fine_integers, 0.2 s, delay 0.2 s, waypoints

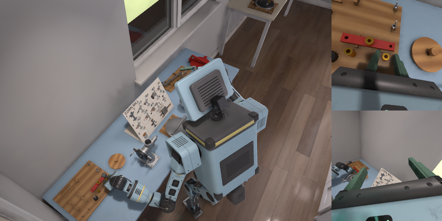R 391 21 553, 46 89 -7, 82 -39 41, 110. L 312 663 35, 64 26 -72, 38 -93 1, 36. Base. Camera -404 634 1561, 52 -32 -80, -54 -84 -1
39053,2133,55288,-14621,-13918,-17775,11000,31189,66320,3471,-27411,-5374,-11070,3553,0,0,0

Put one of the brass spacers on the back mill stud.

39051,2130,55288,-14619,-13917,-17775,11000,31401,66445,3336,-27468,-5268,-10975,0,2,2,1
